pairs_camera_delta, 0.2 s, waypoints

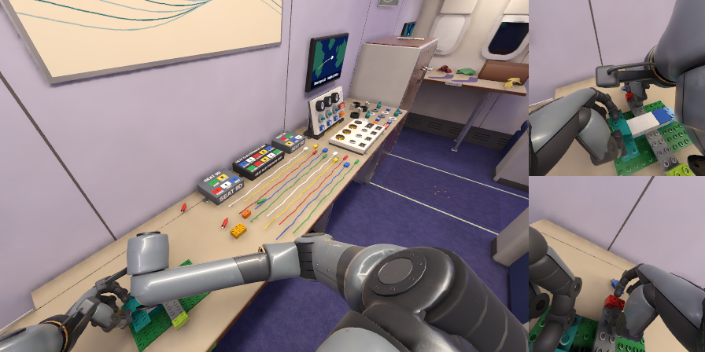R -314 254 600, -7 80 59, -55 -53 65, 10, tips 17 27 107, 25 62 109, 6 45 64, -13 42 57. L -305 296 482, 44 53 73, 68 33 -65, 8, tips 17 -29 108, 25 -63 108, 6 -44 75, -13 -40 67. Base. Head -38 38. Camera 1389, 0 -79 -61

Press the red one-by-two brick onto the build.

R: position x=+4 y=-15 z=-8 grip=+4 thumb thumb_x=+0 thumb_y=-1 thumb_z=+0 index index_x=+1 index_y=+5 index_z=+0 middle middle_x=+0 middle_y=-2 middle_z=+7 ring ring_x=+0 ring_y=-2 ring_z=+6 | L: position x=-5 y=-17 z=-4 rotation rx=-0.5 ry=+0.1 rz=+0.7 grip=+4 thumb thumb_x=+0 thumb_y=+2 thumb_z=+0 index index_x=+0 index_y=-7 index_z=+2 middle middle_x=+0 middle_y=+0 middle_z=+1 ring ring_x=+0 ring_y=+0 ring_z=+0 | base forward=+0 left=+0 turn_left=+0.0 | head pan=+0.1 tilt=+0.0
